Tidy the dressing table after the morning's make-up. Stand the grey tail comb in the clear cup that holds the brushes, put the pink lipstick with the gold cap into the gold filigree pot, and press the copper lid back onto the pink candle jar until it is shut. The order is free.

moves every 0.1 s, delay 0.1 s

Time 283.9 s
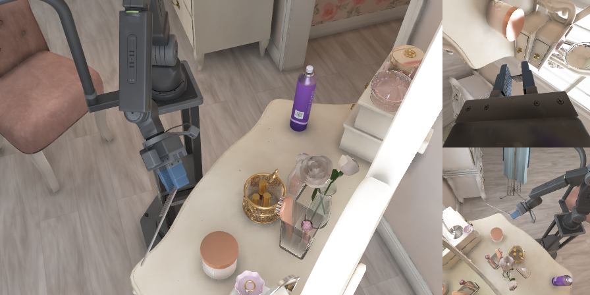C552 R481717395544554429557422475022

R523451494506509470500
R524452495507507470500
R524453496509506470500
R525455497511505470500
R526457497513504471500
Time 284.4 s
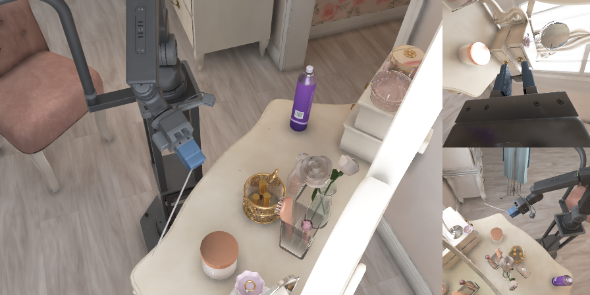C552 R494692393560537429505410457022

R527460497515503472500
R527462497517501473500
R527466497519500473500
R527469497521500474500
R527473496523500476500
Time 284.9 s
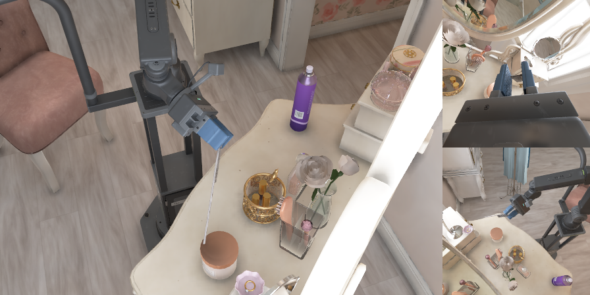C552 R507674392573528437468433433022

R526476495525500477500
R526482495527500478500
R525486494528500480500
R525493492527501484500
R526500490525501488500
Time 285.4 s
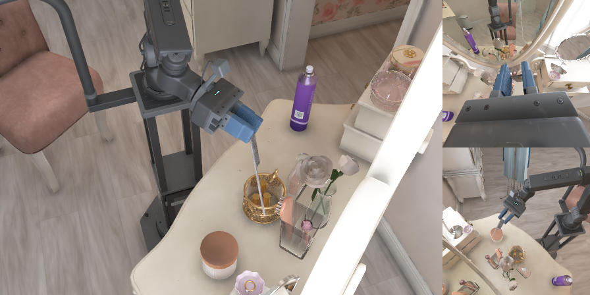C552 R521663389583525450451487414022

R529509486518501496500
R531517484510500504500
R532521483506499507500
R531522484505499508500
R525518487504500507500
